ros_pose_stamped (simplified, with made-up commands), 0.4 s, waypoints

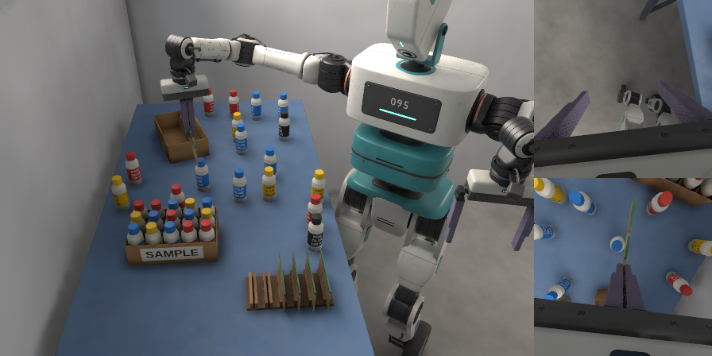R 365 -545 198, 2 3 -100, 78 -63 0, 2. L 360 300 213, 0 0 -100, 42 -91 0, 128. Base. Camera 1226 332 919, -66 -46 -60, -57 82 0
right_pose: {position: {x: 0.3653, y: -0.5445, z: 0.1977}, orientation: {x: -0.903, y: -0.429, z: -0.017, w: 0.010}}
right_gripper: {position: 0.0019}
left_pose: {position: {x: 0.3603, y: 0.3000, z: 0.2133}, orientation: {x: 0.976, y: 0.217, z: 0.000, w: 0.002}}
left_gripper: {position: 0.1280}
base: {forward: 0.0000, left: 0.0000, turn_left: 0.000}

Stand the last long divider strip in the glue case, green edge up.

right_pose: {position: {x: 0.2865, y: -0.6732, z: 0.1883}, orientation: {x: -0.888, y: -0.459, z: -0.018, w: 0.009}}
right_gripper: {position: 0.0000}
left_pose: {position: {x: 0.3602, y: 0.2999, z: 0.2136}, orientation: {x: 0.976, y: 0.217, z: 0.000, w: 0.001}}
